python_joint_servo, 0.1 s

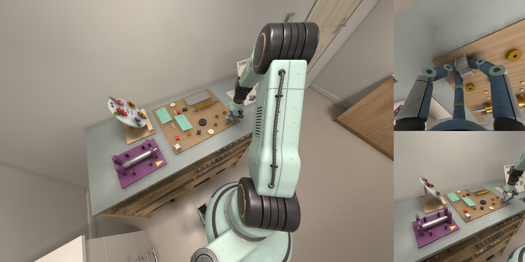R joints 34 38 102 5 36 -76, 414 -287 39, 0 0 -100, 79 62 0, 22, tips 0 -14 147, 24 14 147, -13 6 146. Torso joints 309. Base. Camera 33 176 691, 50 -27 -82, -47 -88 0
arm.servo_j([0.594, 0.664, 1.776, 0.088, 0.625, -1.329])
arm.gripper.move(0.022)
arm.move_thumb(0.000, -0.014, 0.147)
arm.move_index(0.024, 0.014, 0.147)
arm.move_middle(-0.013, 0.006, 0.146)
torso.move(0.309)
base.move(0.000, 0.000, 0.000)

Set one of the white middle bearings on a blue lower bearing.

arm.servo_j([0.595, 0.647, 1.778, 0.087, 0.640, -1.327])
arm.gripper.move(0.006)
arm.move_thumb(0.000, -0.013, 0.147)
arm.move_index(0.019, 0.011, 0.146)
arm.move_middle(-0.008, 0.008, 0.146)
